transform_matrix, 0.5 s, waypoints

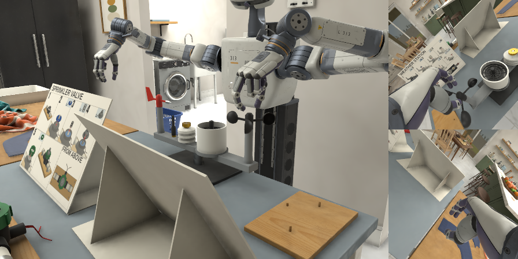R 520 -376 253, 0 0 -100, 98 17 0, 37, tips 15 21 124, 24 73 125, 7 73 125, -10 40 66, -22 39 59. L 481 312 237, 2 -6 -100, -96 27 -4, 36, tips 15 -21 124, 24 -71 125, 6 -72 125, -10 -41 58, -22 -40 54. Camera 1124 820 417, -63 -72 -29, -74 67 -3
right matrix: -0.175 0.985 0.001 0.520 0.985 0.175 -0.004 -0.376 -0.004 0.001 -1.000 0.253; gripper: 0.037; thumb: 0.015 0.021 0.124; index: 0.024 0.073 0.125; middle: 0.007 0.073 0.125; ring: -0.010 0.040 0.066; little: -0.022 0.039 0.059
left matrix: -0.272 -0.962 0.025 0.481 -0.961 0.270 -0.055 0.312 0.046 -0.039 -0.998 0.237; gripper: 0.036; thumb: 0.015 -0.021 0.124; index: 0.024 -0.071 0.125; middle: 0.006 -0.072 0.125; ring: -0.010 -0.041 0.058; little: -0.022 -0.040 0.054

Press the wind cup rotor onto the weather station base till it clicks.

right gripper: 0.038; thumb: 0.014 0.020 0.124; ring: -0.010 0.041 0.066; little: -0.021 0.039 0.059
left matrix: -0.272 -0.962 0.023 0.481 -0.961 0.270 -0.056 0.380 0.047 -0.037 -0.998 0.312; gripper: 0.038; thumb: 0.015 -0.020 0.124; index: 0.024 -0.073 0.125; middle: 0.006 -0.073 0.125; ring: -0.010 -0.040 0.063; little: -0.021 -0.039 0.058
